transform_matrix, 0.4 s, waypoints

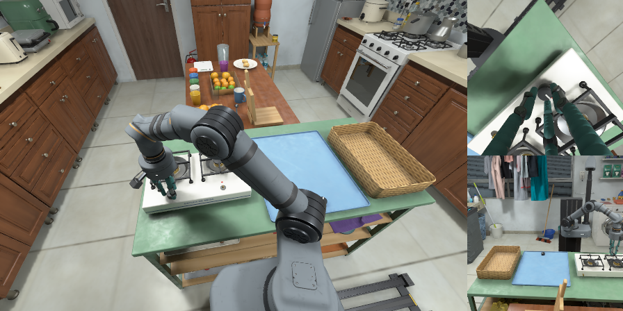R 459 319 95, 0 0 -100, 1 100 0, 34. Base. Head -10 47. Camera 19 155 729, 67 -12 -73, -17 -98 0
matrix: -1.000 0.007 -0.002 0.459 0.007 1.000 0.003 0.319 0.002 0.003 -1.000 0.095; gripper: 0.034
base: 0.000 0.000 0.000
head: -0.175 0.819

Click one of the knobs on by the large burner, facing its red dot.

matrix: -1.000 0.007 -0.003 0.458 0.007 1.000 -0.006 0.320 0.003 -0.006 -1.000 0.096; gripper: 0.049
